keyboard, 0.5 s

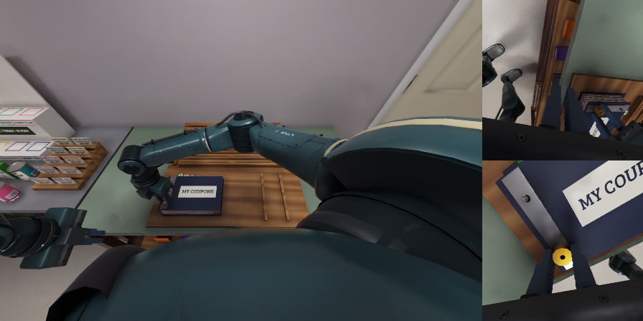R -275 527 282, 1 100 1, 95 -1 -31, 24. L -378 457 133, 9 96 27, 0 -27 96, 7. Base. Head -35 49. Camera 609, 0 75 66, 100 0 0

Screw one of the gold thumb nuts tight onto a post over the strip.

R> e42 x6
